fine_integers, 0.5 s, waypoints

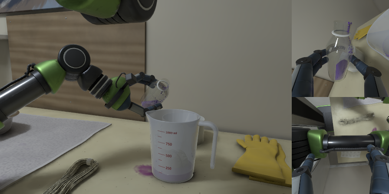R 241 -241 470, 0 0 -100, 100 0 0, 126, tips 0 -75 146, 12 74 147, -12 74 147. L 730 -217 169, 80 -58 -15, -41 -35 -84, 50, tips 0 30 148, 12 -36 149, -12 -38 149. Camera 137 -435 286, 91 37 -19, 38 -92 1
24112,-24144,47030,-22193,-22192,-2,12610,0,-7483,14560,1151,7361,14675,-1152,7361,14675,73027,-21695,16913,-14970,16173,-18590,4983,0,3008,14846,1152,-3617,14894,-1151,-3754,14874

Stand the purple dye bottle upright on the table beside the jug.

24092,-24140,47035,-22202,-22202,1,12610,0,-7483,14560,1152,7360,14675,-1151,7360,14675,74778,-19329,13339,-21704,15005,-20089,3487,0,1167,14441,1152,-2123,14685,-1151,-2228,14675
